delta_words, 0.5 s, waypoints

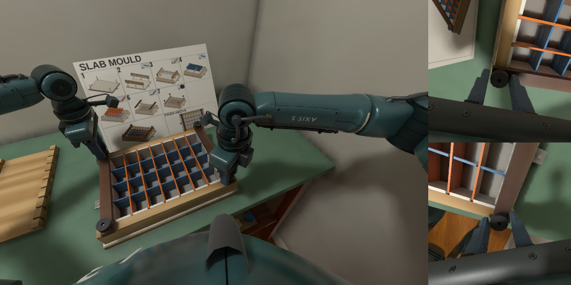R 38 390 263, 0 100 0, 56 0 83, 33. L -327 390 347, 1 100 0, 37 -1 -93, 33. Base. Head 3 46. Camera 482, 0 72 70, 100 0 0

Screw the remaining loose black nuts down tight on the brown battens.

R right 1 ccw 5 close 13 L right 0 ccw 5 close 14 E501500
